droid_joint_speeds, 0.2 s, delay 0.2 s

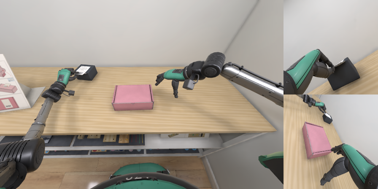R joints 51 68 -46 127 69 -59 10, 449 -159 147, 10 3 -99, 73 68 9, 96, tips 15 -12 123, 21 105 124, 4 106 125, -13 107 122, -28 103 103. L joints 36 27 1 49 137 -32 -114, 714 406 82, 85 -17 -49, -48 9 -87, 0, tips 15 -40 124, 17 -52 126, 6 -44 71, -10 -40 63, -21 -39 58. Torso joints 283. Base. Head -4 43. Camera 118 -7 486, 67 -6 -74, -8 -100 1

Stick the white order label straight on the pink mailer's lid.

[0.00, -0.01, 0.00, -0.01, 0.00, -0.01, 0.00, 0.00, 0.000, 0.000, 0.000, 0.000, 0.000, 0.000, 0.000, 0.000, 0.000, 0.000, 0.000, 0.000, 0.000, 0.000, 0.000, 0.07, 0.10, -0.13, 0.14, -0.10, 0.15, 0.28, 1.00, -0.004, -0.004, -0.005, -0.003, -0.011, 0.006, 0.000, 0.000, -0.013, 0.001, 0.001, -0.012, -0.003, 0.000, -0.008, 0.000, 0.000, 0.000, 0.00, 0.00, 0.00]
